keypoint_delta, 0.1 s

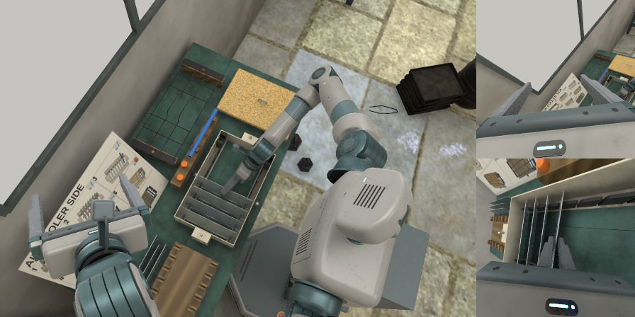R 52 1433 414, -52 75 -41, 33 62 71, 13. L -220 613 167, -43 61 66, 90 25 36, 128. Base. Camera 1460, 7 93 36, 100 -7 0

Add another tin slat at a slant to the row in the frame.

R505483512 L500500500500500500500500500 B500500500
